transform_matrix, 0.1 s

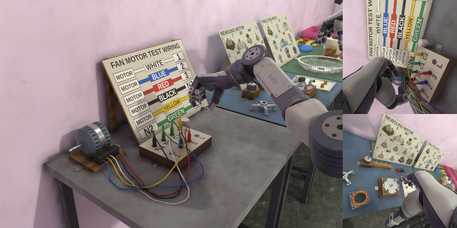R 519 44 1073, 0 0 -100, 100 0 0, 96, tips 15 -12 123, 21 106 124, 4 106 125, -13 107 122, -28 104 102. L 361 644 954, -15 63 -76, -96 -29 -6, 13, tips 17 -27 106, 17 -67 108, 6 -43 74, -10 -40 66, -22 -39 60. Camera -381 954 1326, 86 -27 -43, -30 -95 0
right matrix: 0.000 1.000 0.000 0.519 1.000 0.000 0.001 0.044 0.001 0.000 -1.000 1.073; gripper: 0.096; thumb: 0.015 -0.012 0.123; index: 0.021 0.106 0.124; middle: 0.004 0.106 0.125; ring: -0.013 0.107 0.122; little: -0.028 0.104 0.102
left matrix: 0.257 -0.955 -0.146 0.361 -0.717 -0.289 0.634 0.644 -0.648 -0.059 -0.759 0.954; gripper: 0.013; thumb: 0.017 -0.027 0.106; index: 0.017 -0.067 0.108; middle: 0.006 -0.043 0.074; ring: -0.010 -0.040 0.066; little: -0.022 -0.039 0.060

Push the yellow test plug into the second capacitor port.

right matrix: 0.001 1.000 0.000 0.520 1.000 -0.001 0.001 0.043 0.001 0.000 -1.000 1.073
left matrix: 0.226 -0.972 -0.062 0.327 -0.773 -0.218 0.596 0.648 -0.593 -0.087 -0.801 0.960; ring: -0.010 -0.040 0.065
